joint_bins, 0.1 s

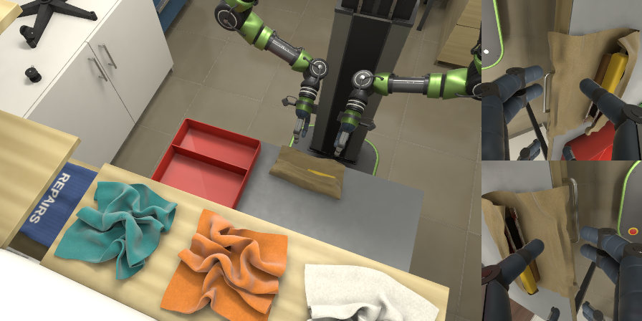R joints -87 -39 106 -72 -79 -66, 247 -123 52, 50 4 -87, -87 3 -50, 40, tips 0 -29 145, 12 28 146, -12 28 147. L joints -88 -27 101 -71 -81 -72, 248 25 52, 50 -7 -87, 87 3 50, 41, tips 0 29 146, 12 -29 146, -12 -29 146. Torso joints 751. Base. Camera 953 33 1183, -42 -24 -88, -38 92 -8

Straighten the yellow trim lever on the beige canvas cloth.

120 128 128 130 120 130 81 128 128 128 128 128 128 128 128 128 123 128 128 128 124 129 81 128 128 128 128 128 128 128 128 128 128 129 128 128
